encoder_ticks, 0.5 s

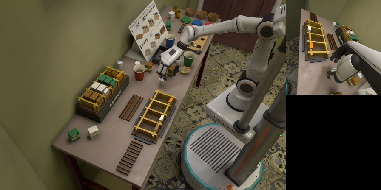R joints -18 -2 123 30 57 -101, 442 260 121, -2 1 -100, 23 97 1, 49, tips 21 31 177, 34 101 178, 9 101 178, -14 58 94, -30 56 85. Torso joints 461. Base. Camera -297 1119 1188, 50 -44 -75, -64 -77 1
1845,2021,3447,2385,2697,897,49,21,31,177,34,101,178,9,101,178,-14,58,94,-30,56,85,461,0,0,2048

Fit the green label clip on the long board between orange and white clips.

2011,2182,3258,2235,2981,546,49,22,32,177,34,101,178,9,102,178,-14,58,94,-30,56,85,461,0,0,2048
